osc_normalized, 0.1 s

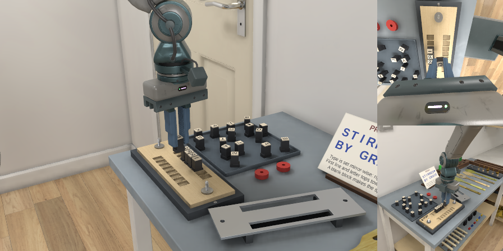R 507 -2 92, 0 0 -100, -97 -23 0, 14. Base. Camera 283 -721 440, 30 87 -39, 94 -34 -5

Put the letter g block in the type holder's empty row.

[-0.028, -0.002, -0.015, 0.005, 0.004, -0.049, 0.99, 0.000, 0.000, 0.000]
